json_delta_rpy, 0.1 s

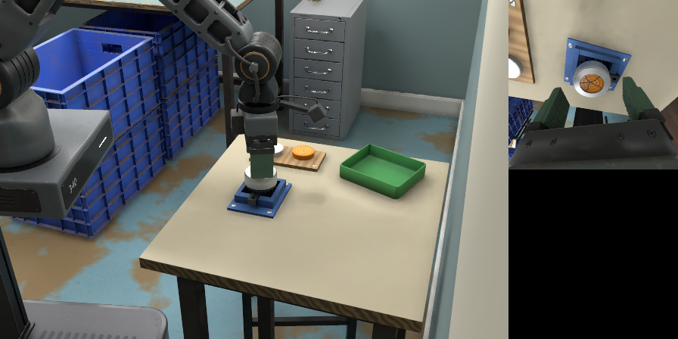R 531 -29 83, -1 0 -100, 20 -98 0, 80. Base. Camera 639 -958 623, -11 85 -52, 99 11 -2

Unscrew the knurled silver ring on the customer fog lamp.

{"arm": {"position": {"x": 0.7, "y": 1.3, "z": -1.9}, "rotation": {"roll": 0.0, "pitch": 0.1, "yaw": 0.0}, "grip": 0.77}}
